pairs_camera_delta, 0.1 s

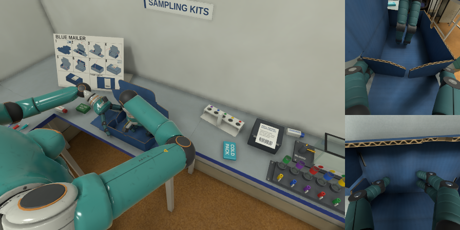R -148 77 902, 6 58 81, -88 -36 32, 55, tips 0 -35 144, 12 37 145, -12 38 146. L -257 35 942, 74 66 9, -50 64 -59, 126, tips 0 84 140, 12 -69 147, -12 -65 146. Base. Camera 724, -1 -69 -72

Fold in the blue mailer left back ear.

R: position x=+2 y=+8 z=+5 rotation rx=-0.4 ry=+0.4 rz=+0.0 grip=+6 thumb thumb_x=+0 thumb_y=-5 thumb_z=+1 index index_x=+0 index_y=+1 index_z=+1 middle middle_x=+0 middle_y=+0 middle_z=+0 | L: position x=+1 y=-2 z=-2 rotation rx=-0.7 ry=+0.2 rz=+0.5 grip=-7 thumb thumb_x=+0 thumb_y=-16 thumb_z=+7 index index_x=+0 index_y=+4 index_z=+1 middle middle_x=+0 middle_y=+29 middle_z=+2 | base forward=+0 left=+0 turn_left=+0.0
